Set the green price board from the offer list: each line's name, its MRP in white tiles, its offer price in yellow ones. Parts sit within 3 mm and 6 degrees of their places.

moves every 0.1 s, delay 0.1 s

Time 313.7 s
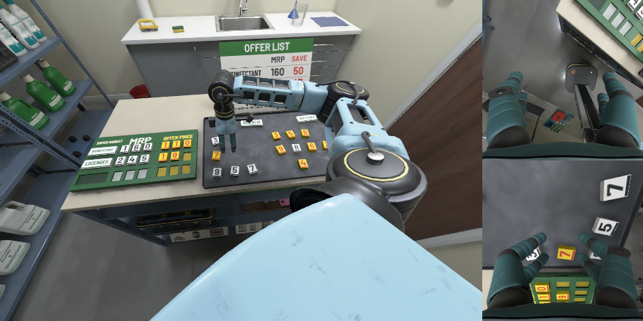C554 R488613351500600500512500401046t519469631i519531631m481531631r481469631e563562338 L381562269500600500577500564112t519566631i519434631m481434631r481566631e390520194 E460554

hold
hold
hold
R509499502
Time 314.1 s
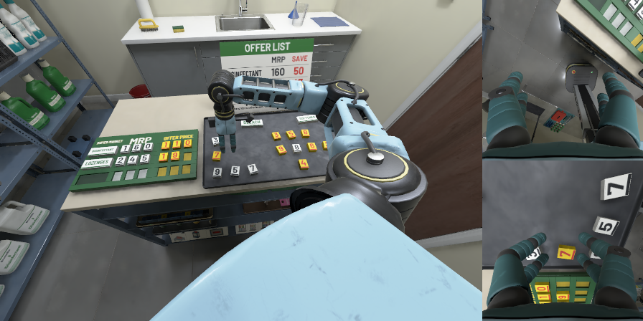C554 R488613351500600500512500401046t519469631i519531631m481531631r481469631e564561338 L381562269500600500577500564112t519566631i519434631m481434631r481566631e390520194 E460554

R519500505
R533500509
R544499513500501500500
R554499516
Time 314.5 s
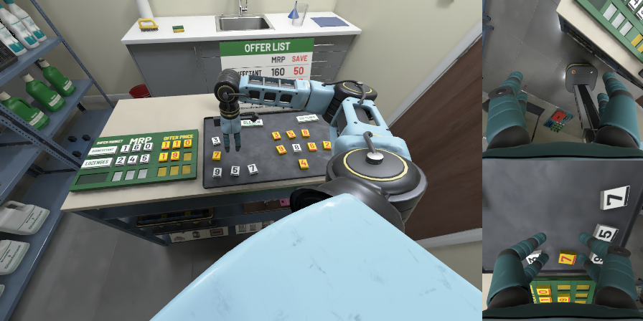C554 R496613354500600500512500401046t519469631i519531631m481531631r481469631e572559335 L381562269500600500577500564112t519566631i519434631m481434631r481566631e390520194 E460554

R559500518500502500500
R562500518500503500500
R563499519500503499500
R563499519500503499500
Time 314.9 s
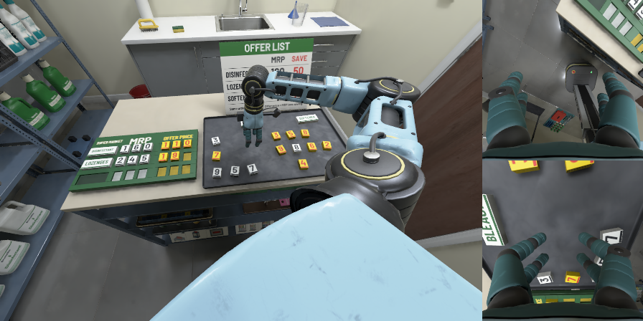C554 R513613359499600500509500400046t519469631i519531631m481531631r481469631e584555328 L381562270500600500577500564112t519566631i519434631m481434631r481566631e390520194 E460554

R563499519500503499500
R562499519500504499500
R562499519500504499500
R562499518500504499500
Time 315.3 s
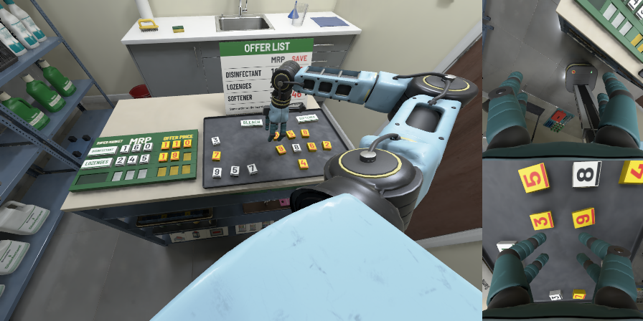C554 R535613366499600500505500400046t519469631i519531631m481531631r481469631e594547318 L381562270500600500577500564112t519566631i519434631m481434631r481566631e390520194 E460554

R563500518501503500500e514490480
R563501518501503500500
R561503518
R557508517500502499500
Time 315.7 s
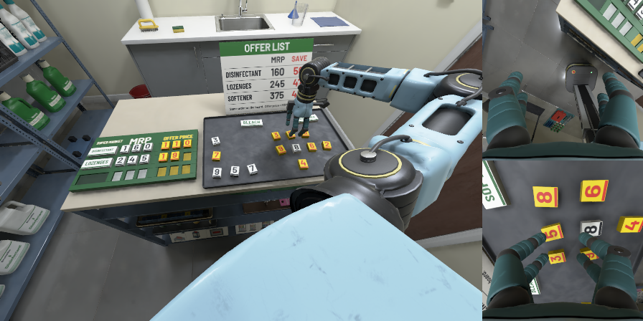C554 R560613374499600500501500400046t519469631i519531631m481531631r481469631e600543310 L380562270500600500577500564112t519566631i519434631m481434631r481566631e390520194 E460554

R549513514500502499500
R534517510
R520517505
R508512502
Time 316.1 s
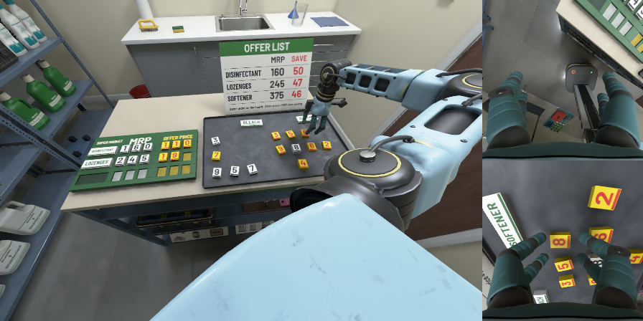C554 R575617379499600499499499400046t519469631i519531631m481531631r481469631e600542309 L380562270500600500577500564112t519566631i519434631m481434631r481566631e390520194 E460554

R503506499
hold
hold
hold
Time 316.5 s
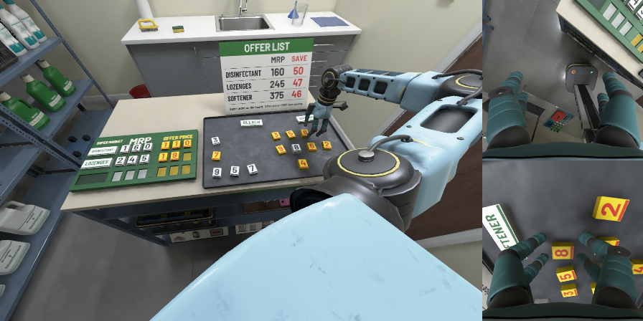C554 R577621379500600500499500400046t519469631i519531631m481531631r481469631e600543310 L380562270500600500577500564112t519566631i519434631m481434631r481566631e390520194 E460554

R498502499
R497505498500501500500
R497510498
R498513498
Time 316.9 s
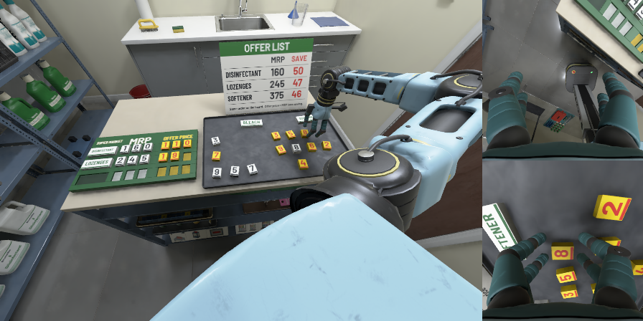C554 R577622379500600499498499400046t519469631i519531631m481531631r481469631e600543310 L380562270500600500577500564112t519566631i519434631m481434631r481566631e390520194 E460554

R499510499
hold
hold
hold
